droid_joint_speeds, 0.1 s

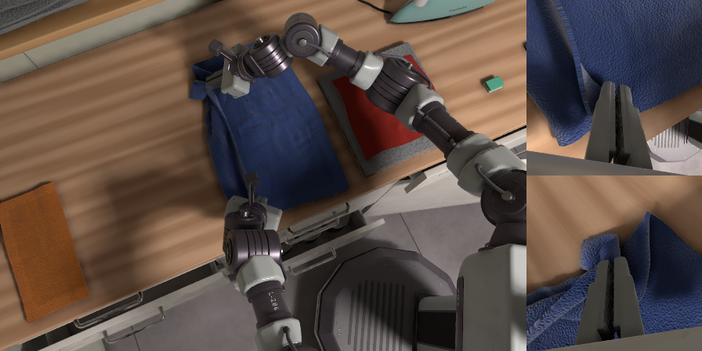R joints 44 50 -13 66 -62 -31 -119, 682 -501 21, 68 3 -73, 4 -100 0, 4. L joints 97 -11 -115 66 -37 25 -99, 512 -230 19, -9 -49 -87, -98 17 1, 3. Torso joints 719. Camera 479 5 1097, 3 -26 -96, -99 -13 0

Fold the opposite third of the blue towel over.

[0.05, 0.02, 0.02, 0.01, -0.06, 0.04, 0.01, 1.00, 0.12, 0.00, 0.03, 0.11, -0.06, -0.07, 0.06, 0.96, 0.002]
